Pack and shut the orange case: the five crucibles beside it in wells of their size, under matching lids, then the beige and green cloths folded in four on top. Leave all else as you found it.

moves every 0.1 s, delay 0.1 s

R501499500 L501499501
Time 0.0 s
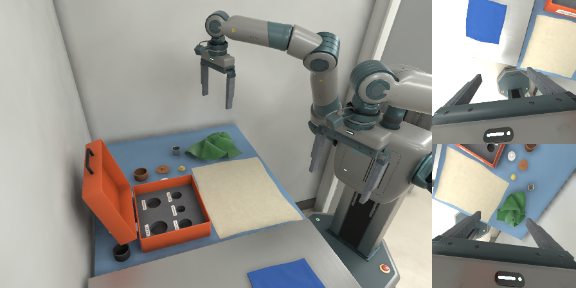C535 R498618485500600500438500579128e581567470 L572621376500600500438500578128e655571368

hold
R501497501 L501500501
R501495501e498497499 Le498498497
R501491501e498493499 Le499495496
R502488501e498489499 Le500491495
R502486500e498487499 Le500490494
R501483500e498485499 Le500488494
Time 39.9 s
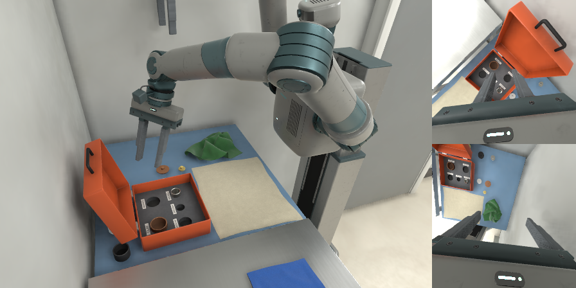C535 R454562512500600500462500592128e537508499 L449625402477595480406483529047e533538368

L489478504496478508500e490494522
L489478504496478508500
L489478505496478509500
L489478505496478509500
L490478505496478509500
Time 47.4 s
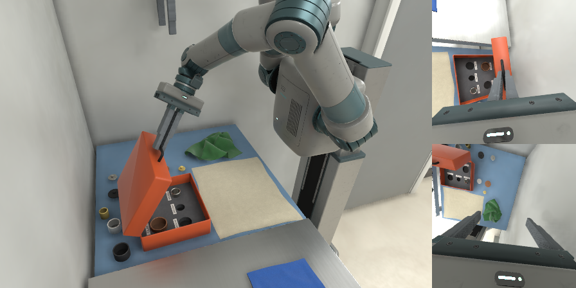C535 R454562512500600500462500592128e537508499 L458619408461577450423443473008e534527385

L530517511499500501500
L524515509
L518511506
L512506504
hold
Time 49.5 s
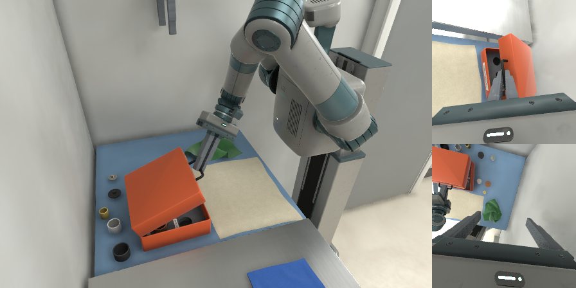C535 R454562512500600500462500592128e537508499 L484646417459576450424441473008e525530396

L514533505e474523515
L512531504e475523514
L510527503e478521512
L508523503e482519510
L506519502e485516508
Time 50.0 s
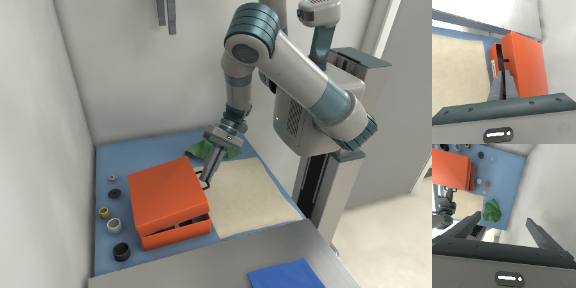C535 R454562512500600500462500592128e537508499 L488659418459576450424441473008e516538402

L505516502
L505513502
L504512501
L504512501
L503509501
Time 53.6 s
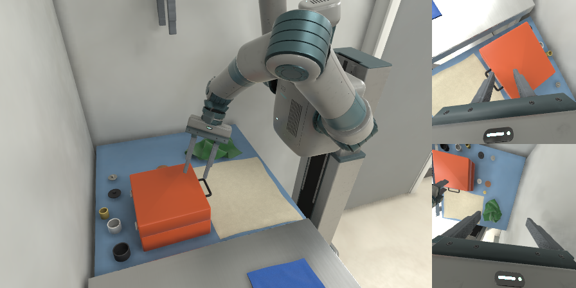C535 R454562512500600500462500592128e537508499 L481647414473593473404476514052e533536372

L474496478502522491500e505521469
L472499475502522492503e503522471
L471500474502522493500
L470500474501522493500
L470500474501523493500
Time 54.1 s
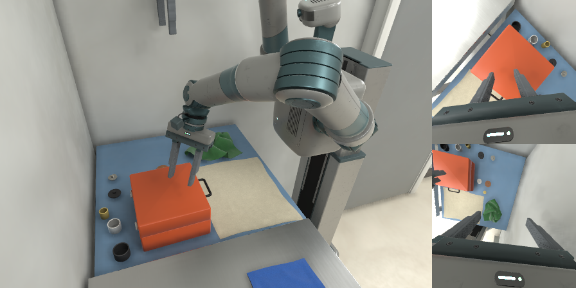C535 R454562512500600500462500592128e537508499 L470646405479596483409487540055e535543360

L470500474501523493504
L471501474502523493500
L471501474502522493500
L471501474502522493500
L471500473502522493503
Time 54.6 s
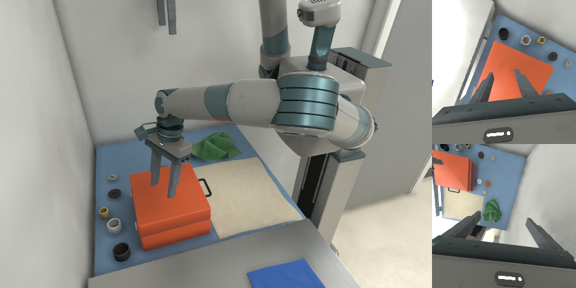C535 R454562512500600500462500592128e537508499 L458646395485598491425494565059e533554352

L471500473502523493500e485524498
L471500473502523493500
L471500474502523494500
L471500474501522494503
L472502474501521494500
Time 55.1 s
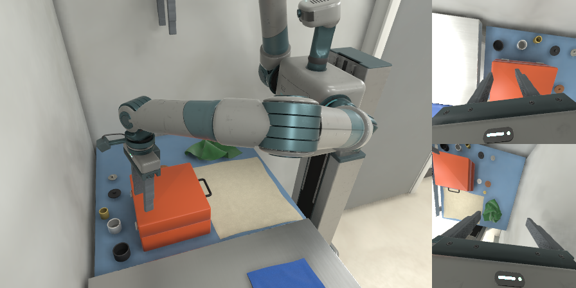C535 R454562512500600500462500592128e537508499 L446646384493600498447498585065e528563351

L472505475501520494500
L472510477501516495500
L472516479501512497500
L475524483
L479530486
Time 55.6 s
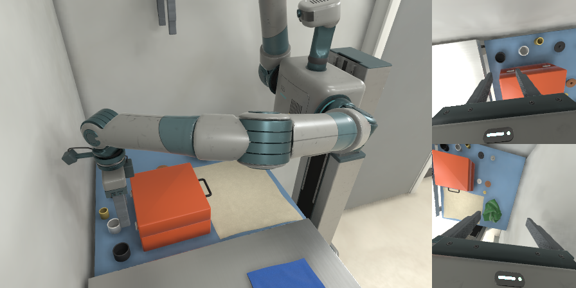C535 R454562512500600500462500592128e538508499 L435650375500600501468499595065e519573355

L485536490499501500500e484525510
L490538494e486524508
L495539497e491522504
L498537500e493521502
L500531500
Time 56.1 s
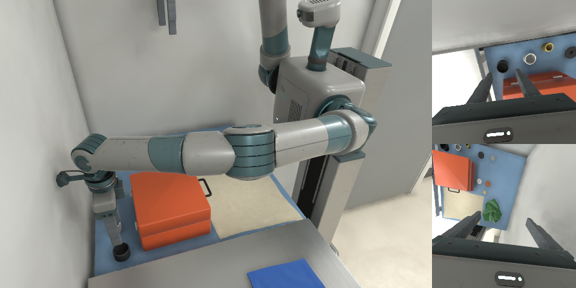C535 R454562512500600500462500592128e538508499 L429664371501600500469500595065e513582358

L501523501
hold
L501506501
hold
hold
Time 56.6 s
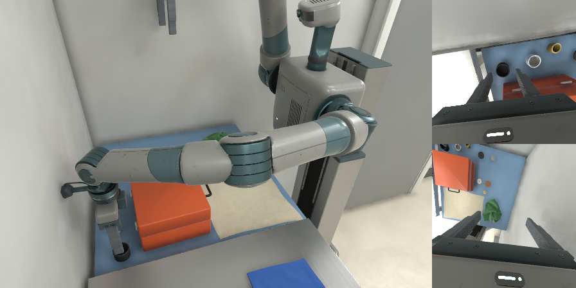C535 R454562512500600500462500592128e538508499 L429672371500600500469500595065e512586358

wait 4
L501498501
hold
hold
L501501501
L501504500500500500497
L502509500
L502513499
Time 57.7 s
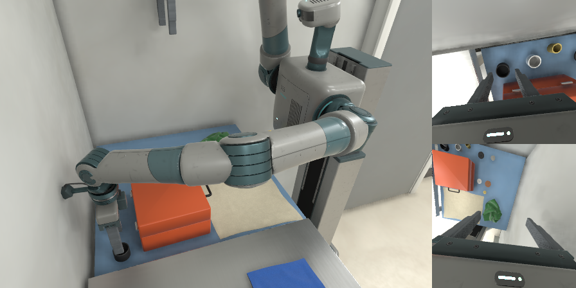C535 R454562512500600500462500592128e538508499 L429673371500600500469500595062e512587358

L503516499
L503517499
L502517500
L501515500500500501497
L501511501500500501497
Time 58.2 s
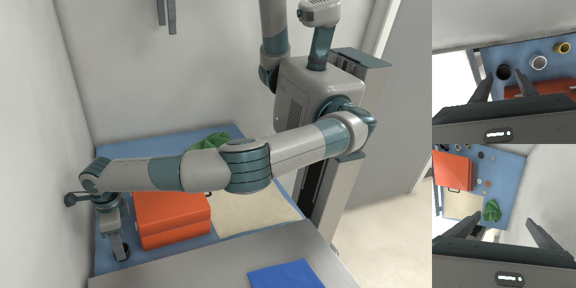C535 R454562512500600500462500592128e538508499 L430679371500600500469500595062e512590357

L501508501
hold
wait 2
L501499501
hold
hold
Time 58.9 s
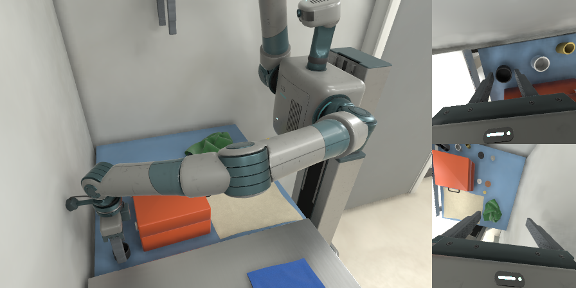C535 R454562512500600500462500592128e538508499 L430682371500600500469500595059e512592357

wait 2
L501499501500500500496
hold
L501499501500500500496
hold
L501498501500500500496
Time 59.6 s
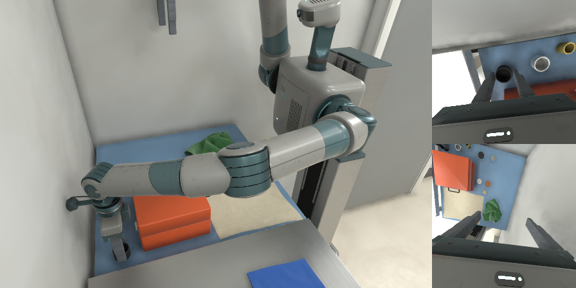C535 R454562512500600500462500592128e538508499 L430682371500600500469500595051e512592357

hold
L501498501500500500496
hold
L501499501500500500496
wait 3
L501493501
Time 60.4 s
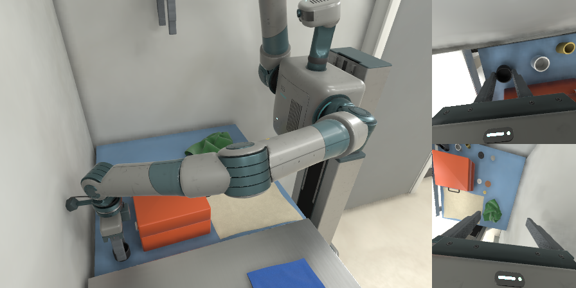C535 R454562512500600500462500592128e538508499 L430682371500600500469500595045e512592357

L501486501
L501473501
L501462502
L501453504e501476506
L500448509
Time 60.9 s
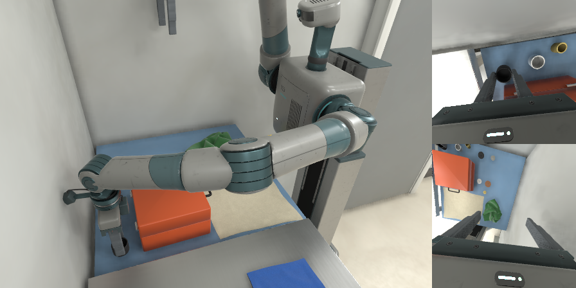C535 R454562512500600500462500592128e538508499 L430674371500600500469499595045e512589357

L500447518
L498448528
L498453541
L498460551
L499471560
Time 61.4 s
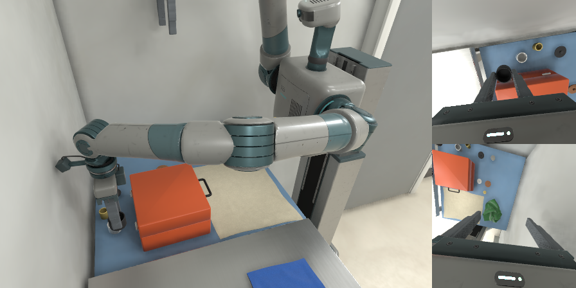C535 R454562512500600500462500592128e538508499 L429655380500600500469499595045e513578360

L501481565e485484531
L502489570
L503494572
L503497573500500500500
L504498573
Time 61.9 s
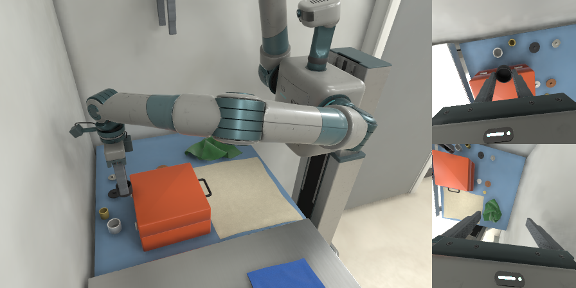C535 R454562512500600500462500592128e538508499 L429649405500600500469500595045e508571371

L503499573
L504499573e483497542
L504500573e483497545
L504502572
L504507571
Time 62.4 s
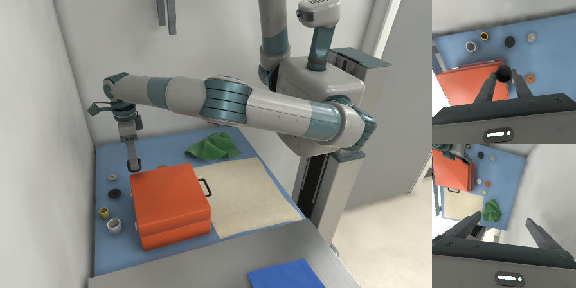C535 R454562512500600500462500592128e538508499 L430649433500600500469500595045e502569386

L504512570
L504520568
L504525566
L504529565e485520549
L504530564e487521550
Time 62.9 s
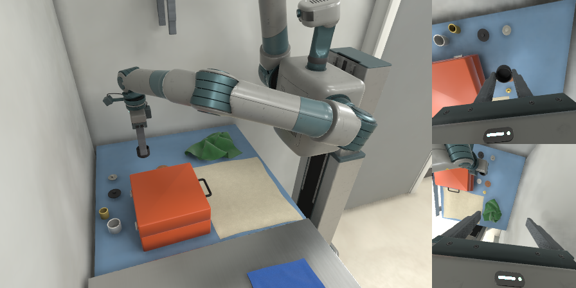C535 R454562512500600500462500592128e538508499 L432656459500600500469500595045e496572404

L504532558e489522548
L504533550
L503535536
L503536523
L502535512
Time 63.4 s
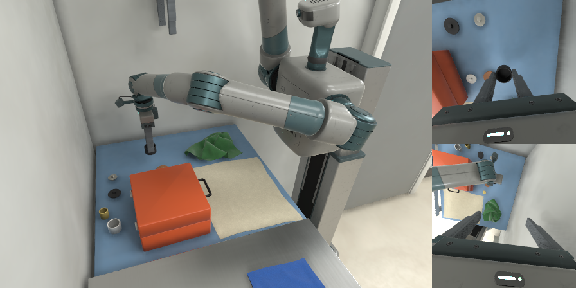C535 R454562512500600500462500592128e538508499 L433669479500600500469500595045e492580421

L502532505
L501526502
L502520500
L501513500
L501508499
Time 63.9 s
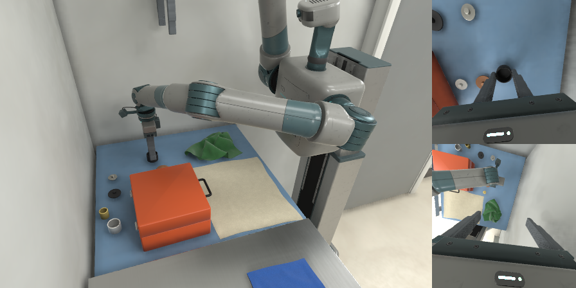C535 R454562512500600500462500592128e537508499 L433680481500600500469500595045e491587424

L501504499
hold
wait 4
L502499499
L502499498
hold
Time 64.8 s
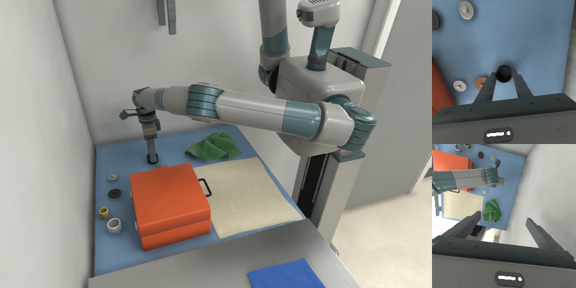C535 R454562512500600500462500592128e537508499 L433682481500600500469500595045e490589424

hold
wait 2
L501499499500500500509
hold
L501499500500500500510
L502499500500500500506
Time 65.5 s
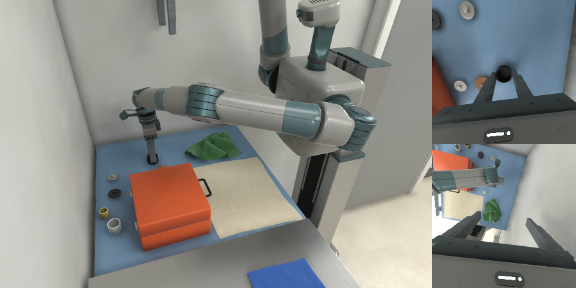C535 R454562512500600500462500592128e537508499 L433682481500600500469500595045e490589423

hold
L502499499500500500505
L501498499
hold
hold
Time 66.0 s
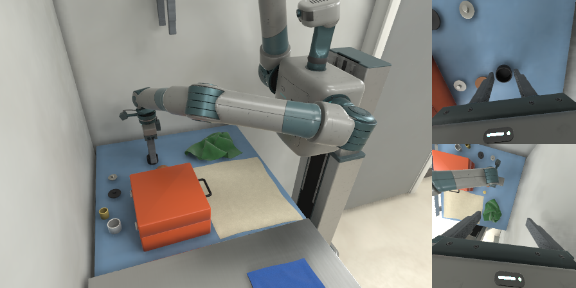C535 R454562512500600500462500592128e537508499 L433682481500600500469500595056e490589423

L501497500
L501493500
L501485500
L501476496
L500467490
L498462479
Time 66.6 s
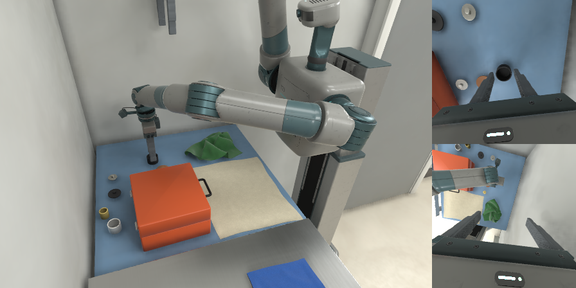C535 R454562512500600500462500592128e537508499 L433679481500600500469500595056e491587423

L495459467
L492460456e507478471
L491460448
L490461443
L490462441
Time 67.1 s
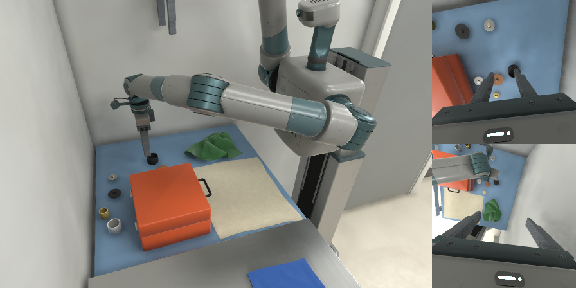C535 R454562512500600500462500592128e537508499 L430664469500600500469500595056e493578414

L490465439
L490470438499500501500
L490478435499500502500
L491486433499500502500e512496463
L492493431499500503500e511499462
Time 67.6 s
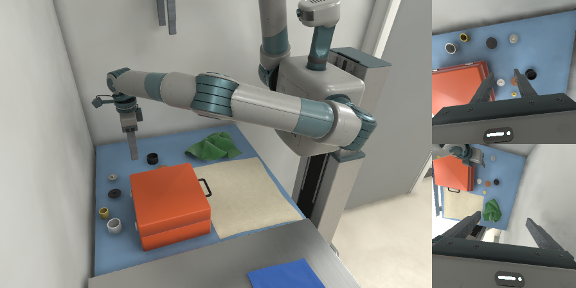C535 R454562512500600500462500592128e538508499 L425652446499600500469500595056e497573399

L492497429499500503500e512501463
L492499429498500504500
L492499429
L492500430498500503500
L493503433499500503500
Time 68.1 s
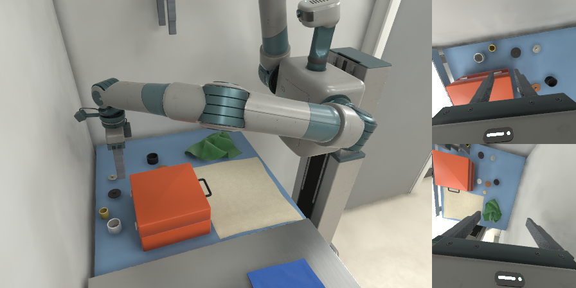C535 R454562512500600500462500592128e538508499 L421650419495600499469500595056e502572384

L494509440499500503500
L496517450
L498525464499500502500
L499533478
L500539489e495521496
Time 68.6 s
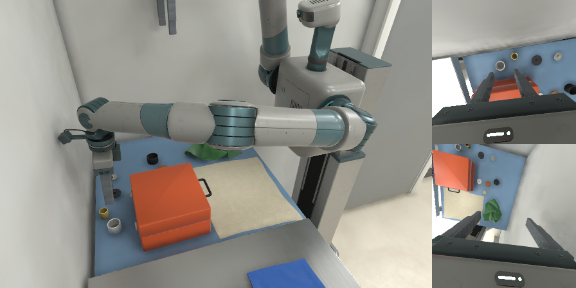C535 R454562512500600500462500592128e538508499 L418655396492600498469499595056e505577373

L500541496
L501536498
L501529500
L501519500
hold
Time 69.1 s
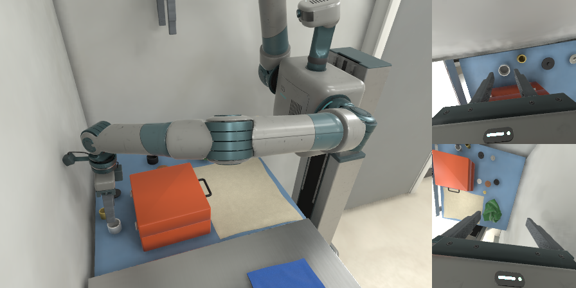C535 R454562512500600500462500592128e538508499 L418669393492600497469500595056e504584371

L502504501
hold
hold
hold
hold
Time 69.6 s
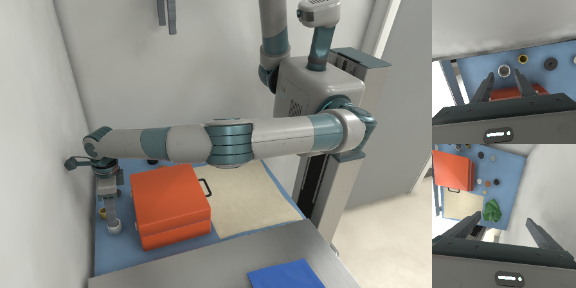C535 R454562512500600500462500592128e538508499 L418672393492600497469500595056e504585371

hold
L500499501
L500499502
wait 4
L501501500
L501504500
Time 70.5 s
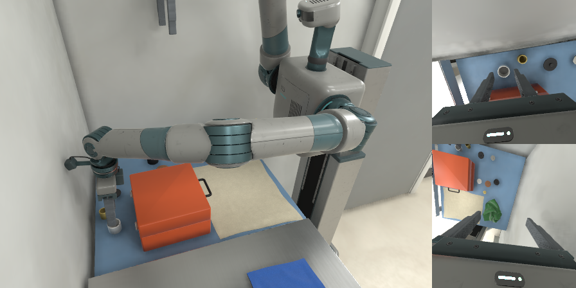C535 R454562512500600500462500592128e538508499 L418672394492600497469500595056e504586371

L501509500
L501514501500500500497
L501517501
L501518501
L501517500
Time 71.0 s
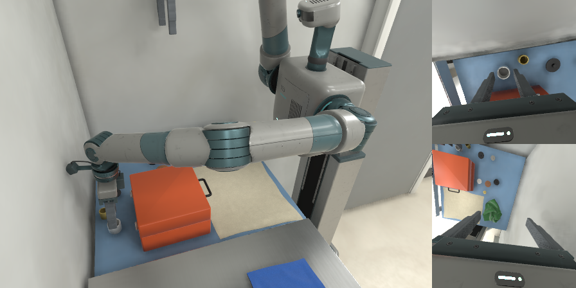C535 R454562512500600500462500592128e538508499 L418677394492600497469500595053e503588371

L501514500
L501511501
L501507501
L501504501
hold
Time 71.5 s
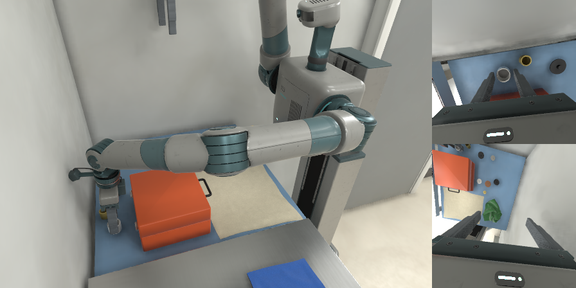C535 R454562512500600500462500592128e538508499 L418682394492600497469500595053e502591371

hold
hold
L501499500500500500496
hold
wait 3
L501498501500500500496
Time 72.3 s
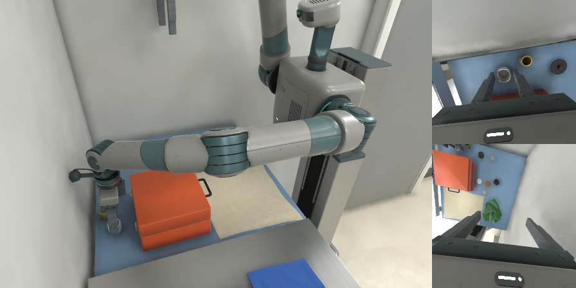C535 R454562512500600500462500592128e538508499 L418682394492600498469500595049e502592371

hold
L501498501500500500496
hold
L502499500500500500496
hold
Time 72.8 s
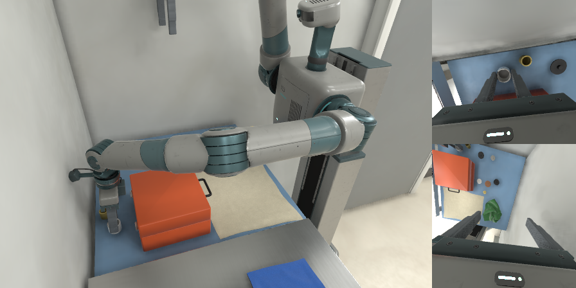C535 R454562512500600500462500592128e538508499 L418682394492600498469500595041e502592371

L501499500500500500496
hold
L501499501
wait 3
L501494500
L501487500
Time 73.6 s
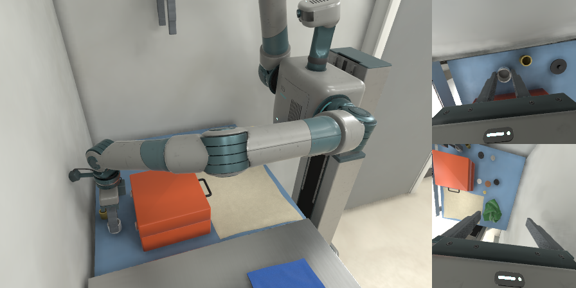C535 R454562512500600500462500592128e538508499 L418682394492600498469500595039e502592371

L501475501
L501464502
L502455503e502476505
L502450505
L502448513
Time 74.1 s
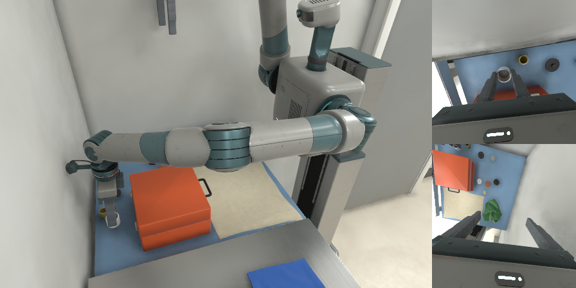C535 R454562512500600500462500592128e538508499 L418673394492600498469500595039e503587371

L503450522
L504454534
L506459544
L510467553
L514477558
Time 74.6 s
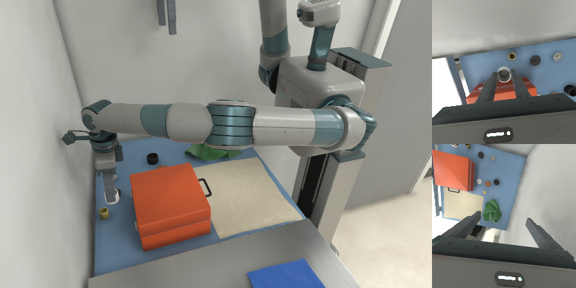C535 R454562512500600500462500592128e538508499 L419655403492600498469500595039e504576375

L519485561e496482524
L522493564500500500500
L524496564
L525499565
L525499565
